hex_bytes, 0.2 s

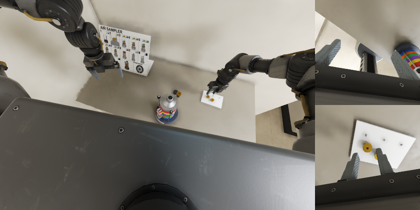R 397 679 390, 0 100 -1, 99 0 11, 37. L -245 435 348, 0 100 0, 99 0 10, 110. Base. Camera 752, 0 92 40, 100 0 0

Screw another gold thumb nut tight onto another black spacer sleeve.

7F97F486B800800800AA3800800800800800800000800800800
